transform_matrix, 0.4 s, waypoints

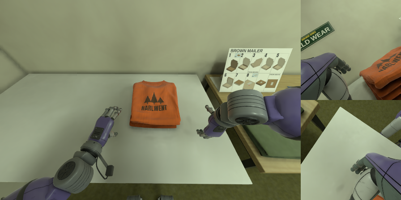R 385 -252 939, 78 -5 -63, -63 4 -78, 96, tips 15 -11 123, 21 102 125, 4 104 125, -13 104 122. L 384 152 924, 67 -13 -73, -72 13 -68, 96, tips 15 12 123, 21 -103 125, 4 -105 126, -12 -106 121. Base. Head 0 49. Camera 154 0 1339, 66 0 -75, 0 -100 0
right matrix: -0.066 -0.628 0.776 0.385 -0.998 0.040 -0.053 -0.252 0.002 -0.777 -0.629 0.939; gripper: 0.096; thumb: 0.015 -0.011 0.123; index: 0.021 0.102 0.125; middle: 0.004 0.104 0.125; ring: -0.013 0.104 0.122
left matrix: -0.183 -0.719 0.671 0.384 -0.983 0.130 -0.128 0.152 0.005 -0.683 -0.730 0.924; gripper: 0.096; thumb: 0.015 0.012 0.123; index: 0.021 -0.103 0.125; middle: 0.004 -0.105 0.126; ring: -0.012 -0.106 0.121
base: 0.000 0.000 0.000
head: -0.002 0.850

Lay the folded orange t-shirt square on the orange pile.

right matrix: -0.065 -0.595 0.801 0.409 -0.998 0.034 -0.055 -0.272 0.005 -0.803 -0.596 0.971; thumb: 0.015 -0.012 0.123; index: 0.021 0.106 0.125; middle: 0.004 0.106 0.125; ring: -0.013 0.106 0.122
left matrix: -0.273 -0.710 0.649 0.400 -0.962 0.200 -0.185 0.200 0.002 -0.675 -0.738 0.934; index: 0.021 -0.106 0.124; middle: 0.004 -0.106 0.125; ring: -0.012 -0.107 0.121
head: -0.002 0.847
